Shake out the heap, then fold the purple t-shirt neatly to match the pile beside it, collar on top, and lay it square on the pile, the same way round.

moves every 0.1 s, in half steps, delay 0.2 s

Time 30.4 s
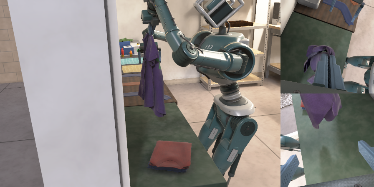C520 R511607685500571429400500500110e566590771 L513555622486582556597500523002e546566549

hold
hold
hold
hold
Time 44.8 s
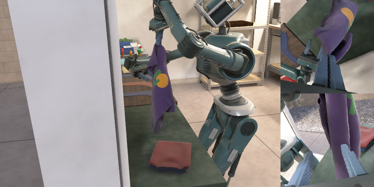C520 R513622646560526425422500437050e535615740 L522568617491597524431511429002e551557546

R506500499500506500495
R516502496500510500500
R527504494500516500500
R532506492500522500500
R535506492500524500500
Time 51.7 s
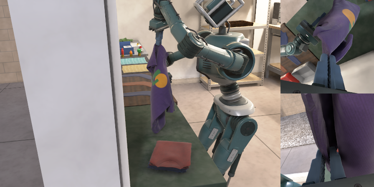C520 R532630622522526406403501477002e542619747 L522568617491597524431511429002e551557546

hold
hold
hold
hold
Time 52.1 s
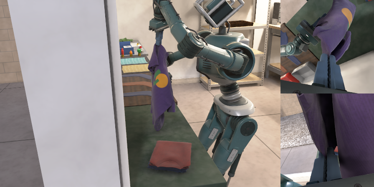C520 R532630622522526406403501477002e542619747 L522568617491597524431511429002e551557546

hold
hold
hold
hold
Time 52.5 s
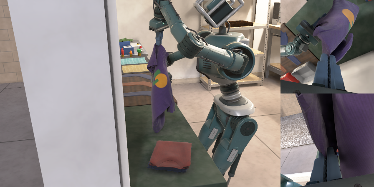C520 R532630622522526406403501477002e542619747 L522568617491597524431511429002e551557546

hold
hold
hold
hold
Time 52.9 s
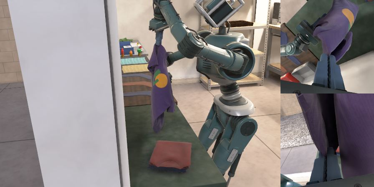C520 R532630622522526406403500477002e542619747 L522568617491597524431511429002e551557546

hold
hold
hold
hold
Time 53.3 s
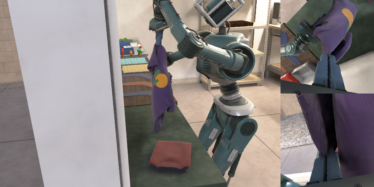C520 R532630622522526406403500477002e542619747 L522568617491597524431511429002e551557546

hold
hold
hold
hold
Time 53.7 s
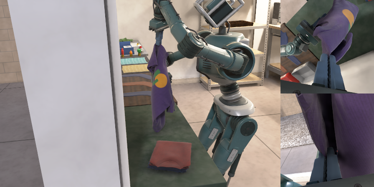C520 R532630622522526406403500477002e542619747 L522568617491597524431511429002e551557546

hold
hold
hold
hold
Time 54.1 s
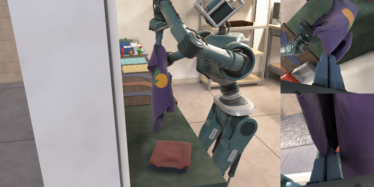C520 R532630622522526406403500477002e542619747 L522568617491597524431511429002e551557546

R498496505504502503500 L499498498502494499500
R495492512506502503500 L501498497503486496500
R492488518510502506500 L502498495503478496500e510492490
R492486523513504507500 L501500493504472495500
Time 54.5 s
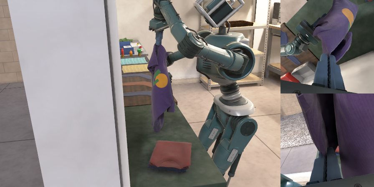C520 R532629623521528406402500478002e542617748 L522568617491596524433512427002e551557546

R491484525516506507500 L501498493506468494500
R490484524516506507500 L501498493505466493500
R488484525516504509500 L501498493503466494500
R489484526515504510500 L501498493503468494500
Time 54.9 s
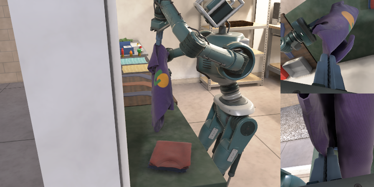C520 R530626629516539409402497481002e542609751 L522568615489596525453517413002e553556543

R489482526514504508500e502460517 L501498493506468494500
R488482525514504508500e502464512 L501498493506466494500e516494487
R488484525516504507500 L500500491505466493500
R488484525516506507500 L500500491503468494500
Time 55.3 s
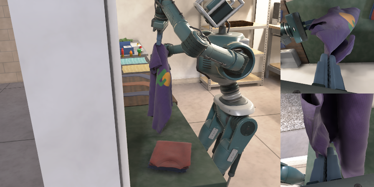C520 R528622634511548413402493483002e542601754 L522568614487596526473522406002e555555541

R489482526516506507500 L499498494504468495500
R490482524514504508500 L499498494504468495500
R490482524514504508500 L501498493505466493500
R490482524516504507500 L501498493505466493500
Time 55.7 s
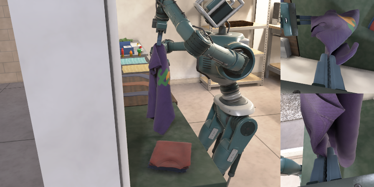C520 R525619639505558419402489486002e543596756 L522567612485595526497525403002e557554540

R490482524516506507500 L501498493506468494500e512490493
R491480521515506510500 L500498491504468495500
R490480519515504510500 L500500491505468493500
R491480521516504507500 L501500493505468493500
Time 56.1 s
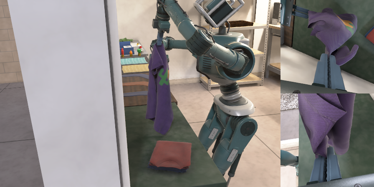C520 R523614644498568426402484488002e543591757 L522567610482595525524529407002e560553538

R489478522516506507500 L501498493506468494500
R489474522515506510500 L501498493505468497500
R489470522514506513500 L500498491507466501500e519494485
R489468522514506513500 L499498489510466501500e521494484
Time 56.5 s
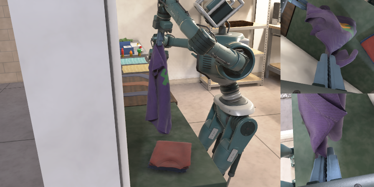C520 R521610649491575435403479490002e543587757 L522567609480595525546531417002e561552537

R489466522514506513500 L499498489510468501500
R488464520516508512500 L499498489509468500500
R487462518516508512500 L500498491510468501500
R489462517514506513500 L500498491510468501500
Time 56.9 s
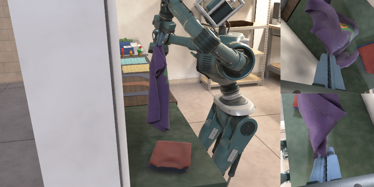C520 R519603653482580442404472492002e542581756 L522567607474593525562536431002e565552534

R490462515514506513500e495468491 L501498490510468501500
R490462515514508513500e496464489 L499496489510468501500
R492462514514508513500e494466485 L499496489510468501500
R491462512514506513500e493468483 L500498491509468500500
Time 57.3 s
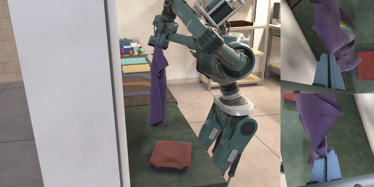C520 R517595657472583452407465493002e541574753 L522566605467591525576541450002e569552531

R491464512514506513500 L500498491509468500500
R492466511514506513500 L500498491508468502500
R491458512515508515500 L499498489509468504500e518492492
R491448512517508514500 L499498487509468504500
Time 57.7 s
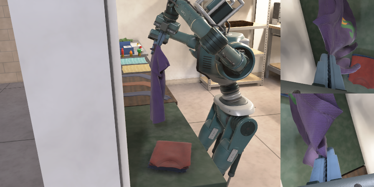C520 R515586660461585464410456493002e540568750 L522566602460589522586545475002e571551529

R491442512517506514500 L498496485508468507500
R491440509517506514500 L498496485509468509500
R492440507517506514500 L499496487509468509500
R493444504517506514500 L499496487508470507500
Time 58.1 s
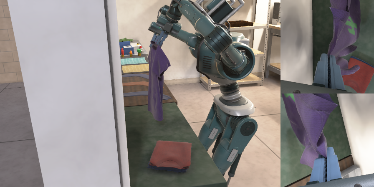C520 R513576662453584474414449492002e538559744 L521565600452586518587549496002e575550528

R493456504513504511500e509458479 L499496489506476506500
R495468503509504509500e513466491 L499498494505482504500
R496482502e509480495 L500498496
hold
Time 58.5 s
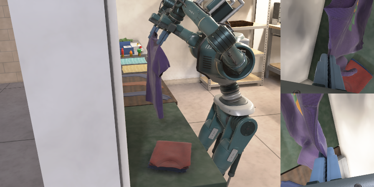C520 R512565663444582486419443490002e540551740 L521564597444582512583554517002e577549527

L500500500500500500500
hold
hold
L500500500
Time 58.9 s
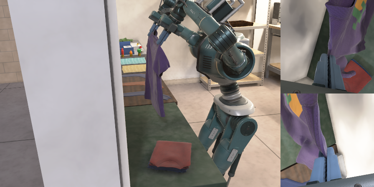C520 R511564663444582487419443490002e540550739 L521564597444582512582554518002e577549527

hold
hold
hold
hold
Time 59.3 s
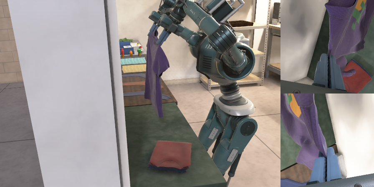C520 R511564663444582487419443490002e540550739 L521564597444582512583554518002e577549527

hold
hold
hold
hold
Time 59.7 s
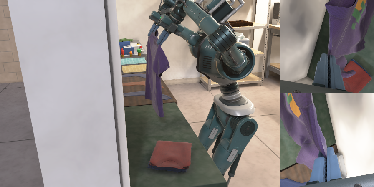C520 R511564663444582487419443490002e540550739 L521564597444582512583554518002e577549527

hold
hold
hold
hold
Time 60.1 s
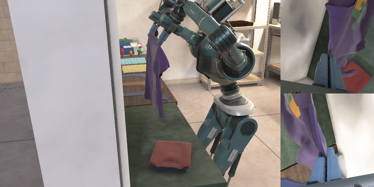C520 R511564663444582487419443490002e540550739 L521564597444582512583554518002e577549527

hold
B497498500
B488493500
B476484500
B465476501
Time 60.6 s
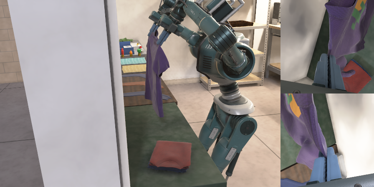C520 R512565663444582487419443490002e541550741 L522565598444582512583553518002e579549528

B459472501
B460473500
B466477500
B477484501
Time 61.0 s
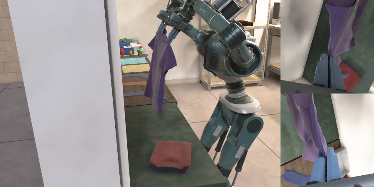C520 R527564677444582486419442490002e556550753 L537564612444582512582554518002e593549541

hold
hold
R495502496
hold
